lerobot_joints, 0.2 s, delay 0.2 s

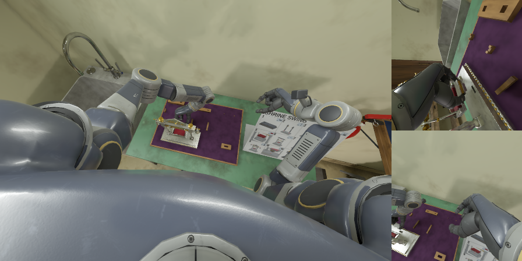R joints 40 14 -22 120 41 -96 13, 433 -173 363, 0 54 -84, 100 0 0, 19, tips 15 23 125, 15 70 126, 6 43 74, -10 40 66, -21 39 60. L joints 5 60 -113 45 77 -103 124, 387 174 112, -59 4 -81, -7 -100 1, 24, tips 15 -19 124, 16 -71 125, 6 -45 63, -10 -43 56, -22 -42 51. Torso joints 807. Base. Head 13 68. Camera 89 13 822, 36 9 -93, 23 -97 0
{"right_j1.pos": 40.4, "right_j2.pos": 13.8, "right_j3.pos": -22.4, "right_j4.pos": 120.5, "right_j5.pos": 41.4, "right_j6.pos": -96.2, "right_j7.pos": 12.9, "right_grip.pos": 20, "right_thumb_x.pos": 14.7, "right_thumb_y.pos": 23.0, "right_thumb_z.pos": 124.7, "right_index_x.pos": 14.8, "right_index_y.pos": 70.4, "right_index_z.pos": 125.7, "right_middle_x.pos": 6.2, "right_middle_y.pos": 43.3, "right_middle_z.pos": 74.2, "right_ring_x.pos": -9.9, "right_ring_y.pos": 39.9, "right_ring_z.pos": 66.0, "right_little_x.pos": -21.0, "right_little_y.pos": 39.4, "right_little_z.pos": 59.6, "left_j1.pos": 4.9, "left_j2.pos": 60.2, "left_j3.pos": -113.3, "left_j4.pos": 45.3, "left_j5.pos": 76.8, "left_j6.pos": -102.9, "left_j7.pos": 123.7, "left_grip.pos": 25, "left_thumb_x.pos": 15.0, "left_thumb_y.pos": -19.2, "left_thumb_z.pos": 124.3, "left_index_x.pos": 15.6, "left_index_y.pos": -71.3, "left_index_z.pos": 125.0, "left_middle_x.pos": 6.2, "left_middle_y.pos": -44.7, "left_middle_z.pos": 62.7, "left_ring_x.pos": -10.1, "left_ring_y.pos": -42.9, "left_ring_z.pos": 55.8, "left_little_x.pos": -22.0, "left_little_y.pos": -41.9, "left_little_z.pos": 50.9, "t1.pos": 807.1, "forward.pos": 0.0, "left.pos": 0.0, "turn_left.pos": 0.0, "pan.pos": 13.3, "tilt.pos": 68.3}

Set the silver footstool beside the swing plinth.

{"right_j1.pos": 40.4, "right_j2.pos": 13.8, "right_j3.pos": -22.3, "right_j4.pos": 120.4, "right_j5.pos": 41.5, "right_j6.pos": -96.1, "right_j7.pos": 12.9, "right_grip.pos": 19, "right_thumb_x.pos": 14.8, "right_thumb_y.pos": 22.8, "right_thumb_z.pos": 124.7, "right_index_x.pos": 15.4, "right_index_y.pos": 69.4, "right_index_z.pos": 125.7, "right_middle_x.pos": 6.1, "right_middle_y.pos": 43.6, "right_middle_z.pos": 73.9, "right_ring_x.pos": -9.9, "right_ring_y.pos": 39.8, "right_ring_z.pos": 66.0, "right_little_x.pos": -21.3, "right_little_y.pos": 39.4, "right_little_z.pos": 58.9, "left_j1.pos": 4.1, "left_j2.pos": 56.8, "left_j3.pos": -112.5, "left_j4.pos": 41.6, "left_j5.pos": 76.7, "left_j6.pos": -100.0, "left_j7.pos": 126.2, "left_grip.pos": 9, "left_thumb_x.pos": 16.0, "left_thumb_y.pos": -33.0, "left_thumb_z.pos": 122.1, "left_index_x.pos": 16.8, "left_index_y.pos": -58.4, "left_index_z.pos": 122.2, "left_middle_x.pos": 6.2, "left_middle_y.pos": -44.2, "left_middle_z.pos": 63.3, "left_ring_x.pos": -10.4, "left_ring_y.pos": -42.3, "left_ring_z.pos": 56.1, "left_little_x.pos": -21.7, "left_little_y.pos": -41.9, "left_little_z.pos": 50.8, "t1.pos": 807.2, "forward.pos": 0.0, "left.pos": 0.1, "turn_left.pos": 0.0, "pan.pos": 13.3, "tilt.pos": 68.3}
